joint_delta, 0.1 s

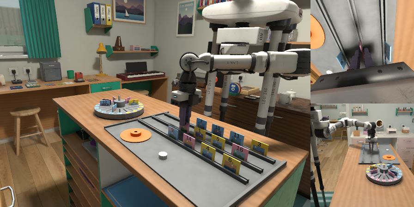R joints -58 96 88 117 84 88 45, 674 -6 56, 0 -1 -100, -97 24 0, 14. Torso joints 625. Base. Camera 1288 346 336, -74 -60 -29, -63 77 2

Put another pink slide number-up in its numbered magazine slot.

R500498503500503498500500 B500500500
